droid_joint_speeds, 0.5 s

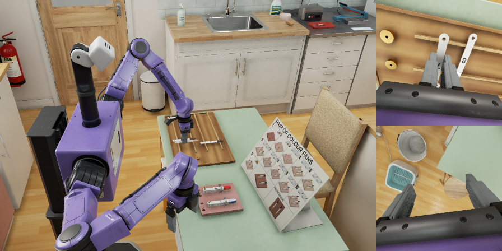R joints 152 78 48 124 -27 -123 129, 383 -316 1052, 0 0 -100, 68 74 0, 94. L joints 156 40 -7 123 -47 -44 47, 398 359 859, 1 0 -100, -15 99 0, 13. Torso joints 715. Base. Camera 372 -1056 1910, 3 83 -56, 100 -3 1

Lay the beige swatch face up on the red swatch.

[0.00, 0.00, 0.00, 0.01, 0.00, 0.00, 0.01, 0.00, -0.41, -0.44, 0.66, -0.24, 0.32, -0.06, 0.37, 1.00, 0.002, 0.000, 0.000, 0.000]
